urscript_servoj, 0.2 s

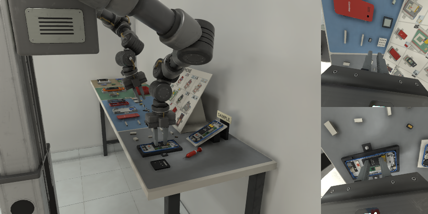R joints 66 -13 -117 79 -65 -19 -90, 352 59 25, 1 0 -100, 100 7 1, 28. L joints 72 59 -118 136 -58 -56 71, 336 347 134, 34 5 -94, 94 6 35, 15. Torso joints 936. Base. Camera 106 -773 430, 27 92 -29, 96 -28 0
servoj([1.1477, -0.2281, -2.0480, 1.3811, -1.1260, -0.3391, -1.5777]) # right
rq_move(189) # right
servoj([1.2605, 1.0212, -2.0545, 2.3807, -1.0160, -0.9855, 1.2383]) # left
rq_move(220) # left
set_torso([0.936])
set_base([0.000, 0.000, 0.0000])

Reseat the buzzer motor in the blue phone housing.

servoj([1.1225, -0.2333, -2.0684, 1.3365, -1.0986, -0.3381, -1.6092]) # right
servoj([1.2661, 1.0261, -2.0503, 2.3766, -1.0148, -0.9720, 1.2299]) # left
set_torso([0.934])
set_base([0.000, 0.000, 0.0004])
